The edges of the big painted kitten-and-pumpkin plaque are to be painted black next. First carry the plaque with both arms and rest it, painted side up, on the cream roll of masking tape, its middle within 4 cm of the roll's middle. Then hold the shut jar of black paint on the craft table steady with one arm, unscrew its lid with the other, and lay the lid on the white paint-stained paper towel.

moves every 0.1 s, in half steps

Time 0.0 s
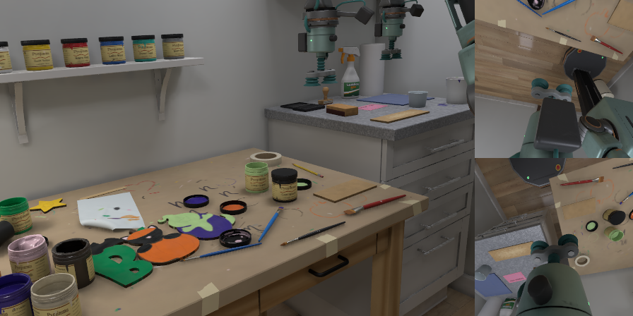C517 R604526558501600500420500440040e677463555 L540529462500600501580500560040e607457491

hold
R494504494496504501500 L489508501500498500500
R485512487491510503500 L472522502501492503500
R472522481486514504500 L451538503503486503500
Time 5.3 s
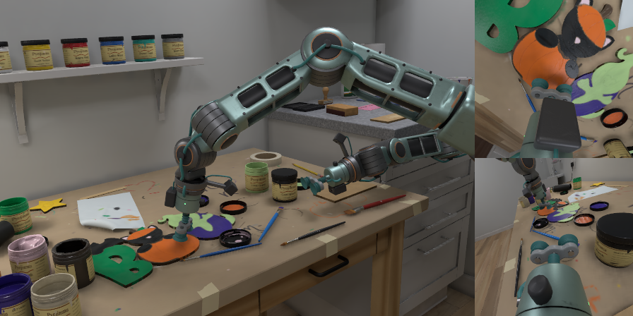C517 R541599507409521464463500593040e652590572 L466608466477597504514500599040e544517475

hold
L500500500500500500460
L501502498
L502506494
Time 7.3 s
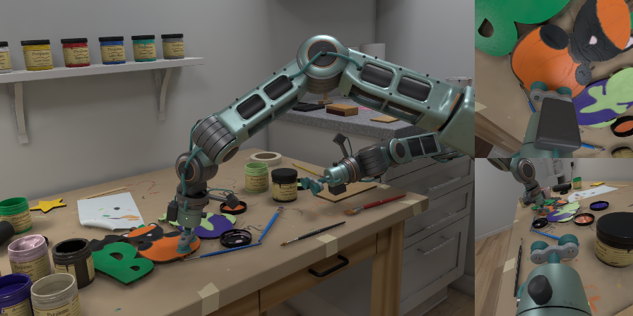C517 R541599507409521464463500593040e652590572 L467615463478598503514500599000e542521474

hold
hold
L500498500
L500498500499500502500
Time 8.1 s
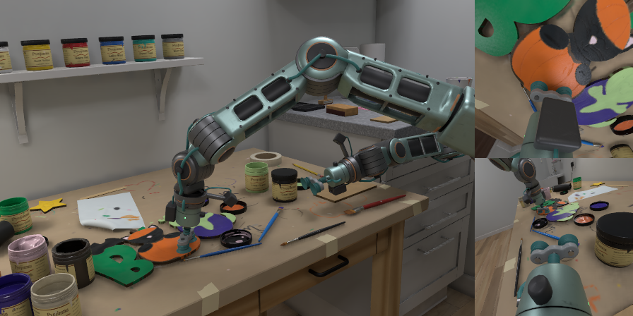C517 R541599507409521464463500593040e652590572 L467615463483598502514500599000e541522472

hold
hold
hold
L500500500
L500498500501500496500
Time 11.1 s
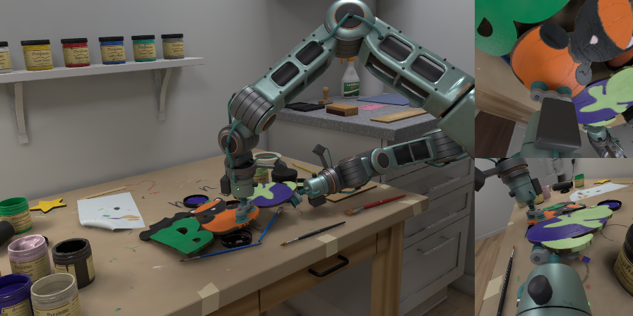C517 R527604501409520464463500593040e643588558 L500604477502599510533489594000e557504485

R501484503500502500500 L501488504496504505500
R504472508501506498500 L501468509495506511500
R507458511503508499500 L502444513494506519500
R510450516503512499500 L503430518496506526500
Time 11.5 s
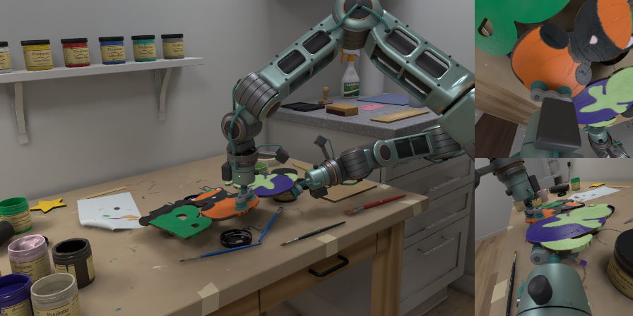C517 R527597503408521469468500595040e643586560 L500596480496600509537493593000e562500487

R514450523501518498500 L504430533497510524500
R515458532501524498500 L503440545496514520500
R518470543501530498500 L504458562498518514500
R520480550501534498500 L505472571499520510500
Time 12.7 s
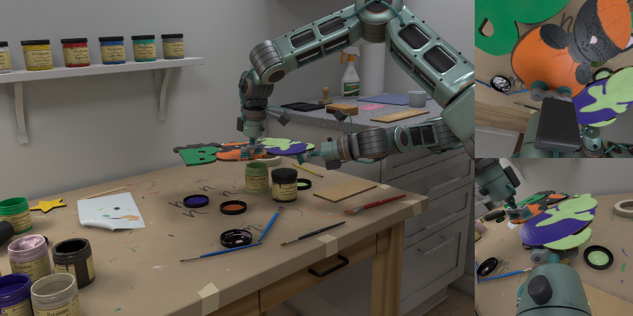C517 R540586533411525537538501592040e646582568 L505581524490599513575499566000e578497502

R524500550501534498500 L519498579503524505500
R525502548499534497500 L522500578503524505500
R526504546499532497500 L524502577503524505500
R528506544501530498500 L526502577503524503500
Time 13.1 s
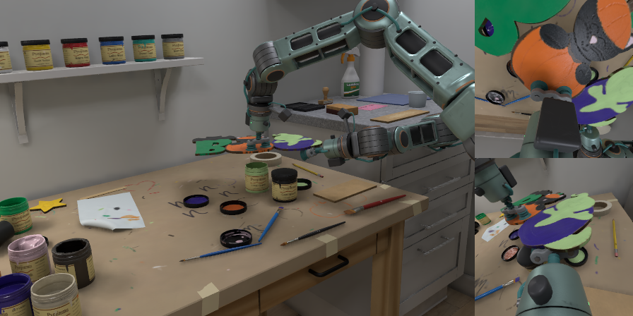C517 R545587543422527557559500581040e646580570 L510582541493599515586499551000e579501506

R528506544500530500500 L526502577503524503500
R526506544498530499500 L527504575503526503500
R522506545499528497500 L527504575503526503500
R521508546499528497500 L525506575503524503500
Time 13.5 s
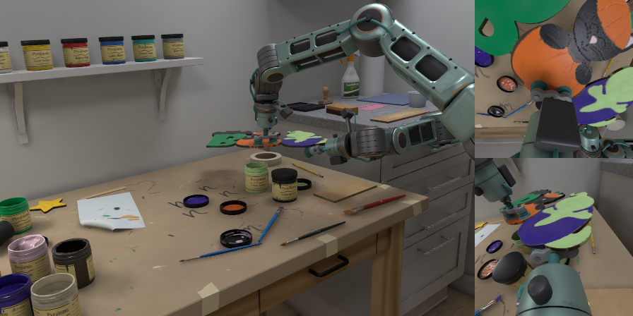C517 R551588553436528571574500567040e646578571 L515583558495599516594499533000e578506510

R521512546499528497500 L527510575504522501500
R520518544499526497500 L527518573504522501500
R519530539501524498500 L526530565503520499500
R519540533500520500500 L525544554501518498500
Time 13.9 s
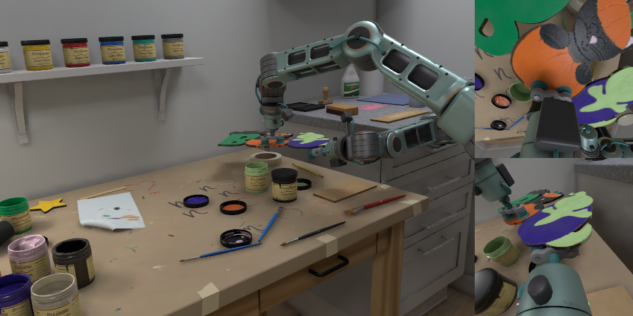C517 R555593562450528582585500552040e647578571 L521588573499599515598498518000e575514514

R517546526498516499500 L522552543501514496500
R515544519498512499500 L517552533501510496500
R510538514500508500500 L514542523503508499500
R508528509500506500500 L509530518503506499500
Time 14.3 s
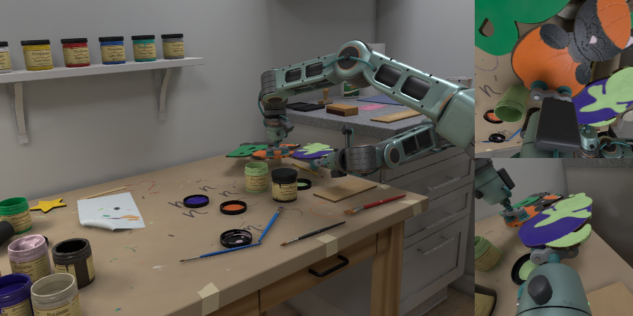C517 R558602566457529585589500545040e648581571 L525599579503599514599495510000e572525517

R505514504 L505514510
hold
L500498500
L500498500505502504500
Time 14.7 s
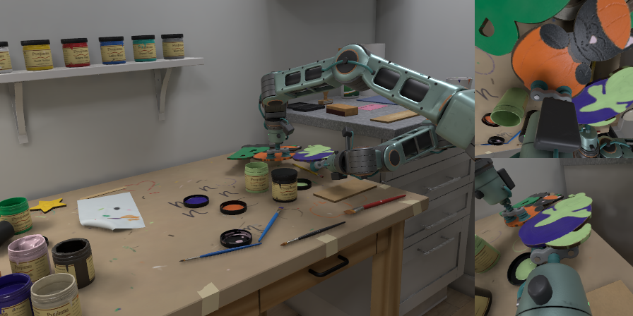C517 R558603566457529586590500545040e648581571 L525600580504599513599495510000e571527517

hold
hold
R499504502 L499506502504500501500
R499510502 L499514504502500501500
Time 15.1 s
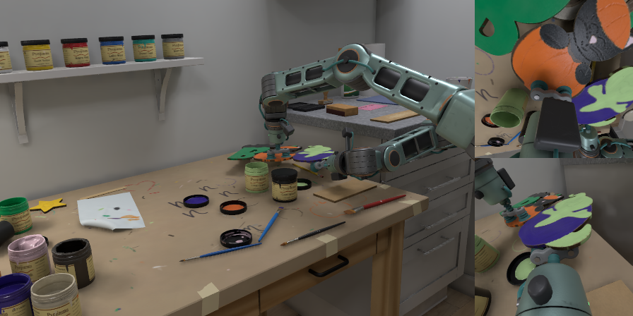C517 R558604566457529586589500545040e648582571 L525601580504599514599494509000e571527518

R499514502 L499518504502500501500
R501516503 L501518504502500501500
R501514503 L501516504
R499510502 L501512504
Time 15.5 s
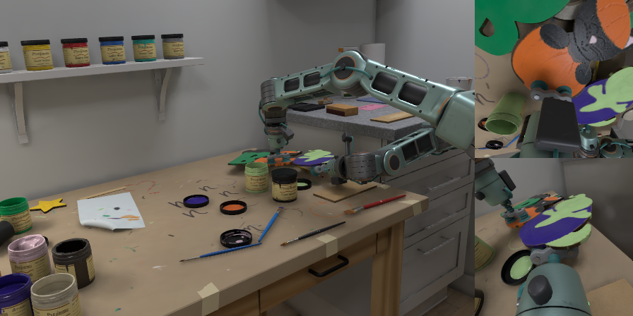C517 R558607567457529586590500545040e648583571 L525605580505599512599494509000e570530518

R500506500 L499506502504500501500
R500502500
hold
R500498500 L499500502
hold
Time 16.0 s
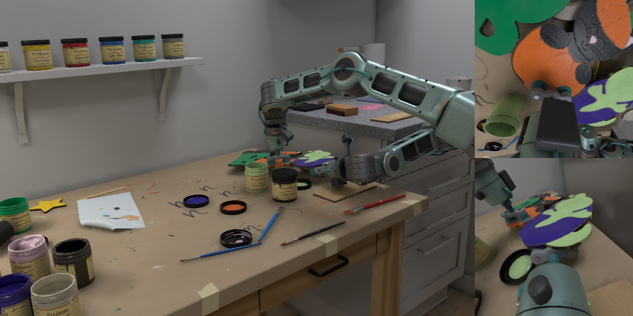C517 R558608567457529586589500545040e648583571 L525606581505599513599493509000e570531518

L499502502502500501500
L499504504500500500500
L496506513500494500500
L494506525502486501500
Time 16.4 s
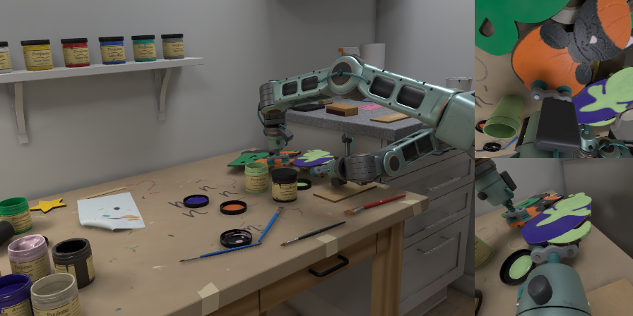C517 R558608567457529586590500545040e648583571 L525606582506599513599493512000e568533518

R502500494 L492508531501480503500
R505500489 L494508534501478503500
R508500482 L496508534503476503500
R511500478 L496506532503478503500
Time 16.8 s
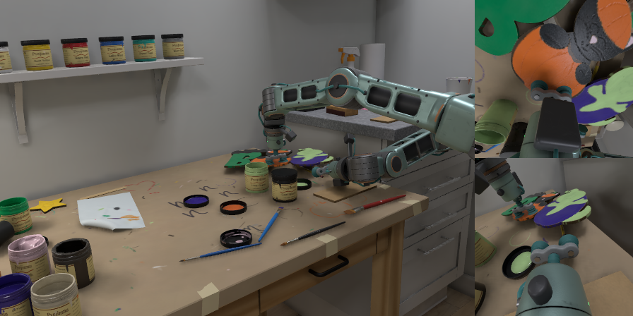C517 R560608564457529586589500545040e648583570 L524608590501599515596494529000e567539519

R512500474 L497506530503478503500
R512498476 L497506530503478503500
R510498482 L497504530503478505500
R507498485 L497504530503480505500
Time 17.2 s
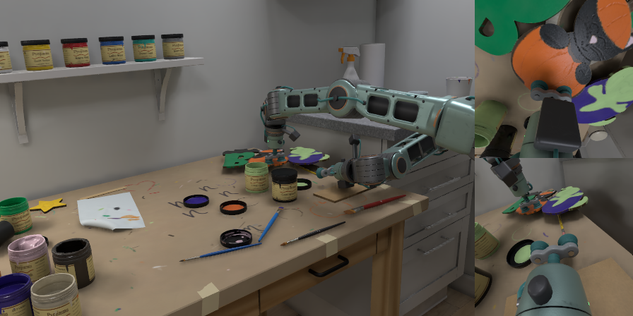C517 R562607559457529586589500545040e647582570 L523609596496599516590497544000e568546520

L497502529504482508500
L497502522504486508500
L498500514503492505500
hold
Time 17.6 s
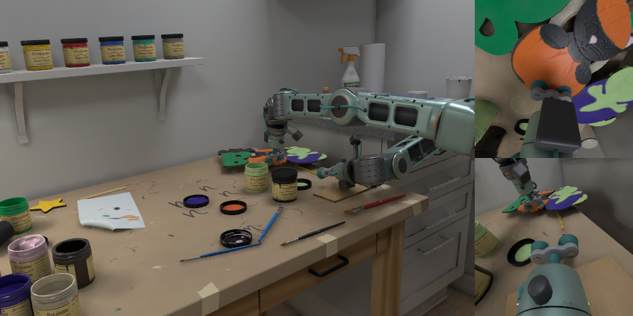C517 R562607559457529586589500545040e647582569 L523610600491598516585499552000e570551522

hold
hold
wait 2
L497498503
hold
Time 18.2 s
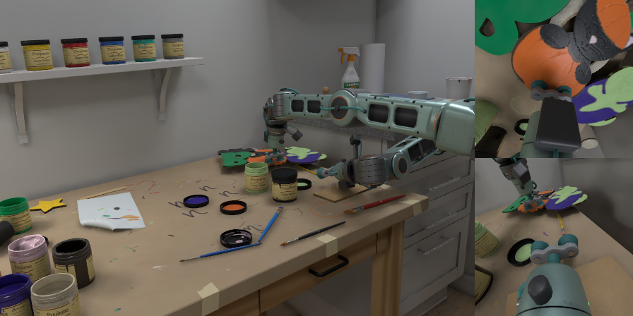C517 R562607559457529586589500545040e647582569 L523610600491598516586499552000e570552522

L499498504
hold
hold
R506490495494494498500
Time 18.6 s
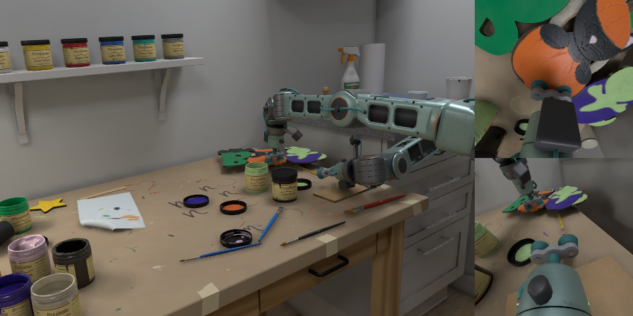C517 R562607559457530585589500545040e647582569 L523610600491598516586499552000e570552522

R509478492489488496500 L499500504500500500530
R512468489484480497500
R513462485480476496500
R514456483478472495500
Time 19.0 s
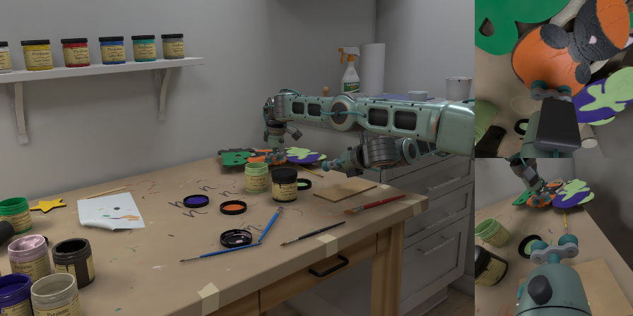C517 R564601556448540575583503556040e652586575 L523609600491598516586499552040e570555522

R516454484478470497500 L498498499
R520454483479470500500 L499482496499504502500
R522458482482470505500 L499458489499508502500
R526464483488470513500 L502430480497514501500
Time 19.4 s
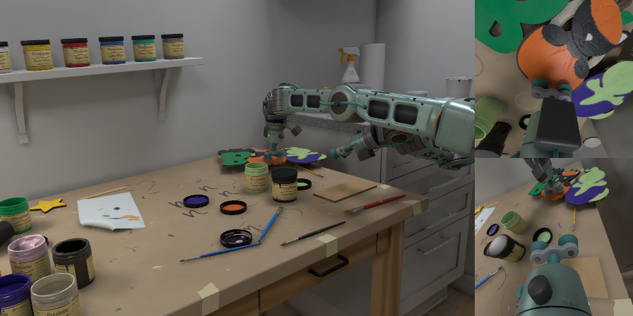C517 R569590552431551552566515573040e660599575 L522603599491598516588500548040e570549522

R531468482493470521500 L504416474497518501500
R533476483499472525500 L505422464497526501500
R532482485500474527500 L504438453496532501500
R529486486501474530500 L502458448494536500500
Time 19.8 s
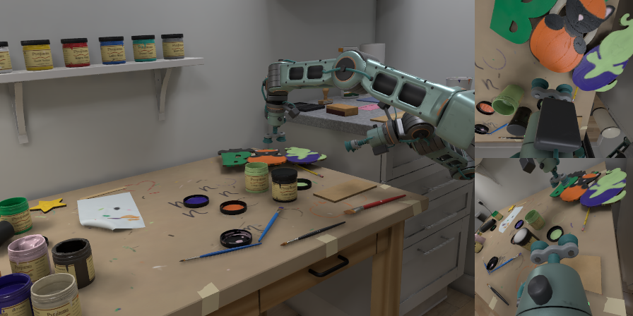C517 R576585548414537535546527585040e671608577 L523588590493599515595502530040e571530519

R528488486503476532500e560488556 L504474447494538500500
R528488486504478533500e551440585 L503486449496538501500
R529490488504478533500 L503490449496538501500
R529494488503478532500 L503494449494536500500
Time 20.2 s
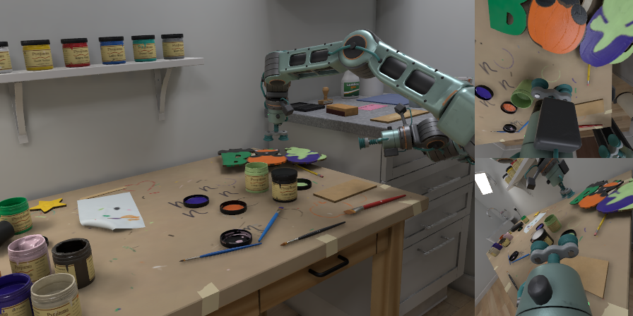C517 R582583545403514520524533591040e682600591 L524585579496599514600503502040e575519516

R527494487503480532500 L503496449493536502500
R528492490504480533500 L503498449493538502500
R528490492506480533500 L503496451496538501500
R529492488504480533500 L505498451496536501500
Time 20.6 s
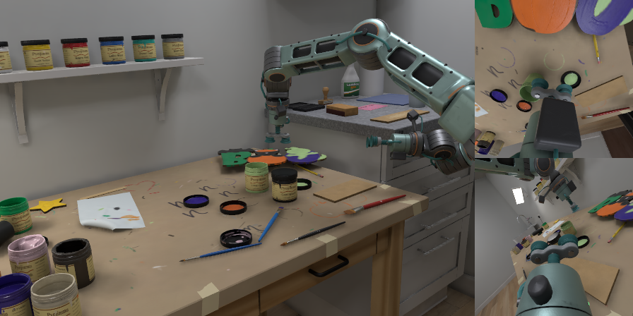C517 R587581543401493507504534594040e690600595 L525584570499599511597504478040e579514516

R527494487504480533500 L503498451493536502500
R529492488504480533500 L503498451493538502500
R528492490504480533500 L503498451494538500500
R529492488504478533500 L503498449494536500500
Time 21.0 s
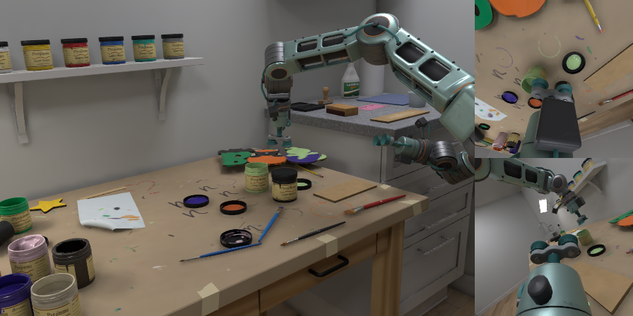C517 R594579541406467490480529594040e698603596 L525583558500600507586504449040e584511517

R529492488504478535500 L502498448496536501500e520484498
R529492488504480535500 L503500449496536501500e518480495
R529492488504480533500 L504500447493538502500e518480495
R529492488504480533500 L503502449493536502500e520484498
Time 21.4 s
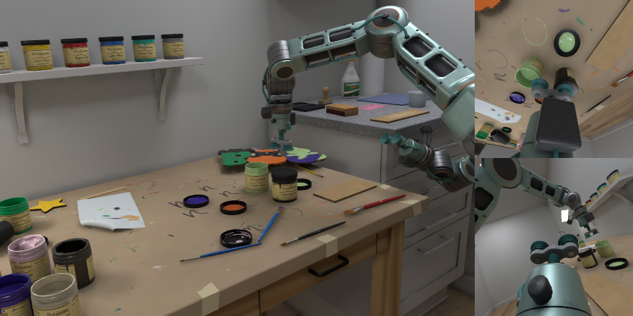C517 R601578538420446476460519590040e703605596 L526583546501600504568502427040e588507517

R529492488504480535500 L503506449496536501500e518492503
R526492491502480534500 L502514454496532501500e516502509
R521494492499482531500 L502522461496528501500e512506508
R519496493498484527500 L503524470496520501500e507504504
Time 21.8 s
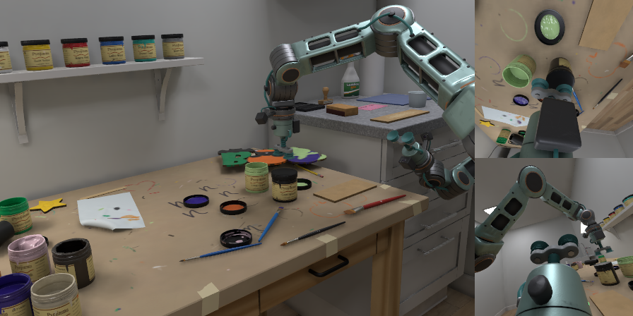C517 R606576536437430467447508584040e702607594 L527586538501600502552501415040e591507518

R516498495499488523500 L503518478497514501500e505500504
R513498498500492519500 L502510488497508501500e503500503
R509498499500492515500
R504498499
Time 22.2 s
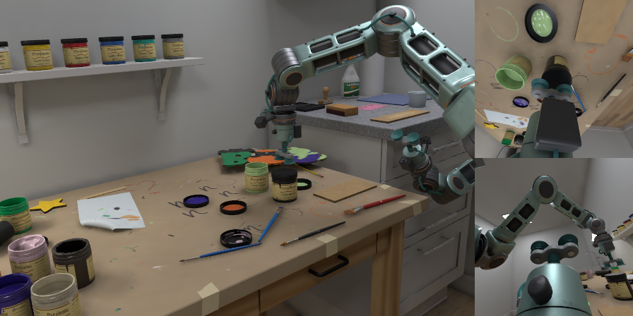C517 R609576536450422462439500580040e700609592 L527589535500600500546500411040e592507518

L500500500500500500500
hold
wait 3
L501500498
hold
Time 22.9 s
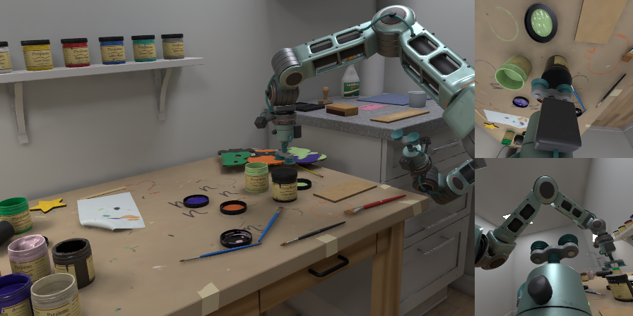C517 R609576536451422463439500580040e700609592 L527589535500600500546500411040e592507518

hold
hold
L491516495
L483530493
L485534493
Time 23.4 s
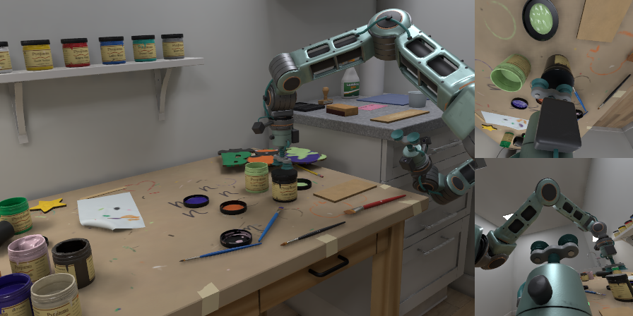C517 R609576536451422463439500580040e700609592 L525592534500600500546500411040e590509519

L494530498
R502500501499500502500 L501524498
L503516499500500500460
L502514501
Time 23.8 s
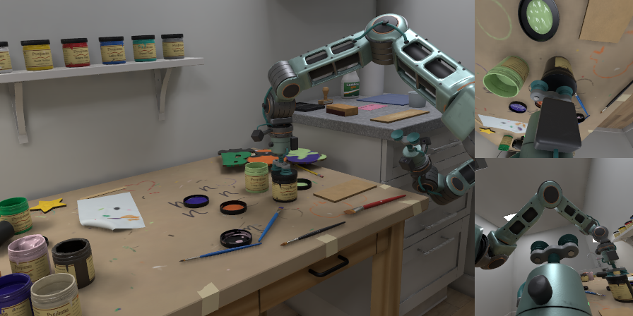C517 R609576536451421463439500580040e700610592 L524597534500600500546500411040e589511520

L500512500
L500508500
hold
R498500499
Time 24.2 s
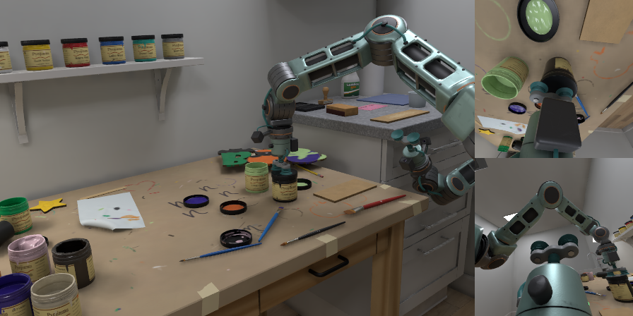C517 R609576536451421463439500580040e700610592 L524598534500600500546499411000e589512520

hold
hold
hold
L504482499
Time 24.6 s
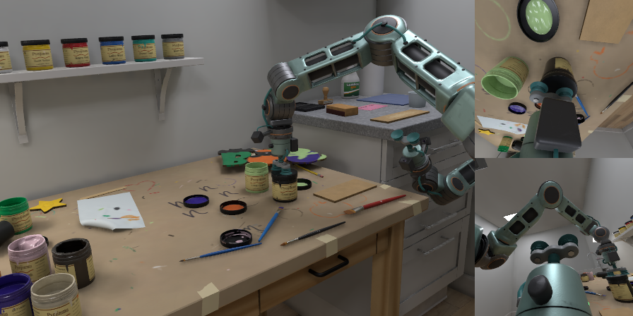C517 R609576536451421463439500580040e700610592 L525598534501600499546499411000e588512520

L507458498
L511428497
L520410498504500499500
L538410491508500494500
